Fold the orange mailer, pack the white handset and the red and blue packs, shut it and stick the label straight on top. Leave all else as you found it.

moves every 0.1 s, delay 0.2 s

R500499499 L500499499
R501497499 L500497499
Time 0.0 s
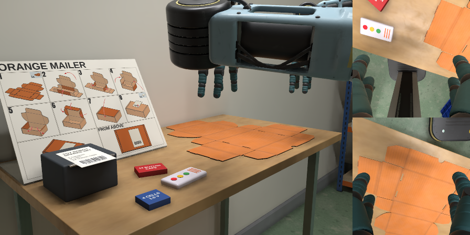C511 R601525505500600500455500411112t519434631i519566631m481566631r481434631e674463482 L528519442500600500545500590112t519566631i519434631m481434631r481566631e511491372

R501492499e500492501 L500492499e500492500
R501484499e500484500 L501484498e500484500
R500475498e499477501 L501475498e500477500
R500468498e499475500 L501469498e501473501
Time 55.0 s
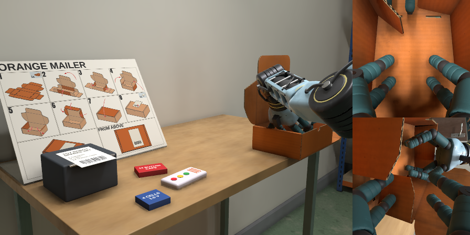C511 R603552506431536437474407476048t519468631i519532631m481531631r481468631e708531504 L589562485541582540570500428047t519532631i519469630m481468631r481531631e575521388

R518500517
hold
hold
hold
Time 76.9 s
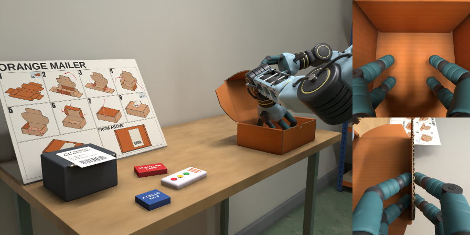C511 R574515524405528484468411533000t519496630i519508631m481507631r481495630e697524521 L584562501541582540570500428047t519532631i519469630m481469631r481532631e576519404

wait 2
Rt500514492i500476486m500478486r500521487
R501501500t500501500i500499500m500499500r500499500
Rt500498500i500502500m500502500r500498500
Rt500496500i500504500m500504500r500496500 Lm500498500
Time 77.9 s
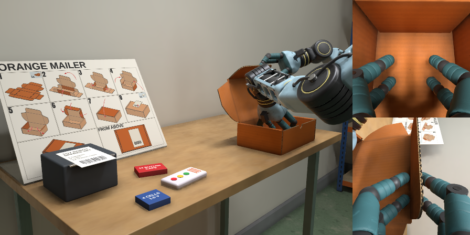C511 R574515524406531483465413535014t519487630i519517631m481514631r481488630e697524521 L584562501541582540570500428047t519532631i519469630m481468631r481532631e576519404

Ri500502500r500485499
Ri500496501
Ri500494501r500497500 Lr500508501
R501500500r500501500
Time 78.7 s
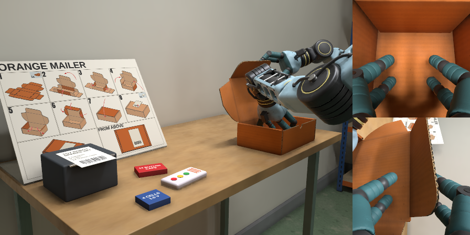C511 R575515524406531483465413535039t519473631i519528631m481527631r481463630e698523522 L584562501541582540570500428047t519532631i519469630m481469631r481532631e576519404

R544491504506490496500r500506501 L490468482
R546495499514481493500e532472516 L488456480m500500499r500498500
R547499495520473490500e524469519 L487454478500499500500r500494499
R547502493523467487500r500501500 L486456477499499501500m500501499
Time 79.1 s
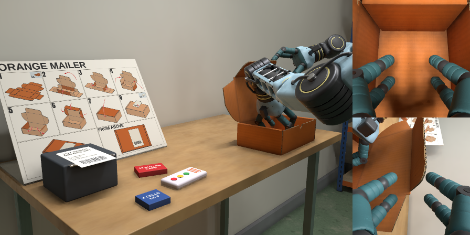C511 R590511527408534479461413530039t519473631i519528631m481527631r481471631e710519524 L582555497541582540570500429047t519532631i519469630m481467632r481539632e574518401

R547504492525464486500 L481461473496500503500m500501500r500496499e482482486
R547505493526463485500 L475467468492500507500
R545505493527463487500 L469473462488500511500
R540505495527464490500 L466478458485500514500
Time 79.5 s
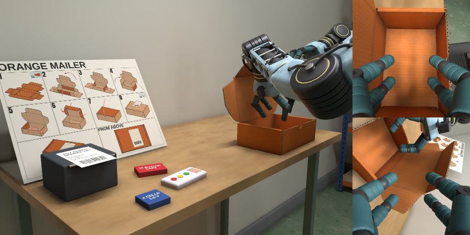C511 R604513524423552462446416495039t519473631i519528631m481527631r481472631e717508530 L578542491539583540571501429047t519532631i519469630m481468631r481533631e569514395

R532505497527464496500 L464480455483501515500
R523505500526464502500 L463481455483500516500
R516505503526464507500 L463481455482500516500e483471487
R510505506526463511500 L463481455483500516500e481462484
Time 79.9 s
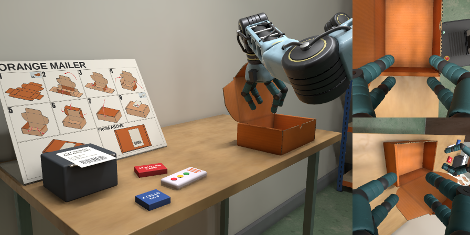C511 R618515523448573455449432447039t519473631i519528631m481527631r481472631e718499536 L566534477526593527571501429047t519532631i519469630m481468631r481532631e563506390

R507505507526463513500 L463481454482500516500e480454481
R506505507525464514500 L462481454483500517500e483452480
R506504507525464515500 L469485462485500514500e488459484
R506504507525464515500 L481490476
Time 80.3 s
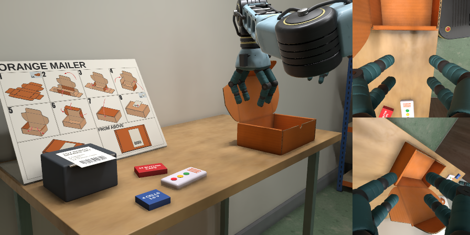C511 R623517525459581459487450414039t519473631i519528631m481527631r481472631e717497537 L553528462507599508570501429047t519532631i519469630m481468631r481532631e556495385

R506505507525464515500
R506505507525464515500
R505504506520470512500
R503502503513482507500
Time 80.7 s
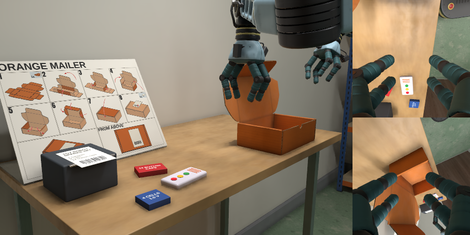C511 R625519528460586468538483409039t519473631i519528631m481527631r481472631e719496537 L545524452495600495570500429047t519532631i519469630m481468631r481532631e553484380

hold
R501500499
R501500499500500500500
hold
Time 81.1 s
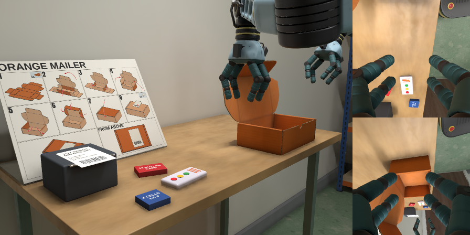C511 R625520529459587472557500418039t519473631i519528631m481527631r481472631e721495537 L545524452495600495570500429047t519532631i519469630m481468631r481532631e553484380

hold
hold
hold
R502499498 L501499498
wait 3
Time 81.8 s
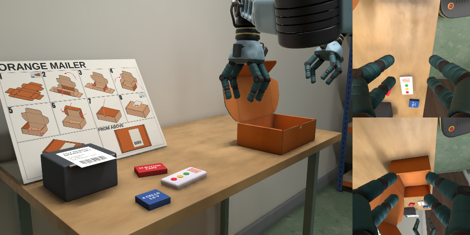C511 R626520529459587472557500418039t519473631i519528631m481527631r481472631e721495536 L545524452495600495570500429047t519532631i519469630m481468631r481532631e553484380

hold
L485508487501499500500t500512500i500487500m500488500r500512500
L471517475501499499500t500514500i500485500m500486500r500514500
L459523464502498499500i500487500
L456525461502498499500t500505500
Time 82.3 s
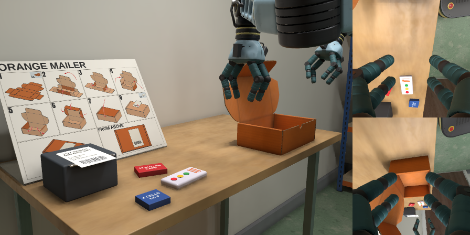C511 R626520529459587472557500418039t519473631i519528631m481527631r481472631e721495536 L544525452495600495570500429052t519535631i519467631m481466631r481534631e554484379

L455525461502498499500m500497500
L455525462501498499500
L456524463501498499500
L456524463501497499500
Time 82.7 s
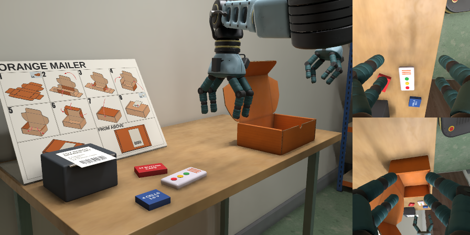C511 R626520529459587472557500418039t519473631i519528631m481527631r481472631e721495536 L531532441497600497572500430075t519546631i519454631m481455631r481546631e556485369

L456524463502498499500
L458523464502498500500
L471516474
hold
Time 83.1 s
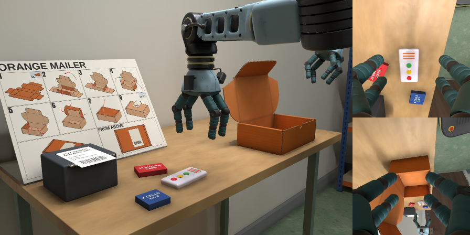C511 R626520529459587472557500418039t519473631i519528631m481527631r481472631e721495536 L514542428500600499574499433076t519546631i519454631m481454631r481546631e557486365

L497502496
hold
hold
hold
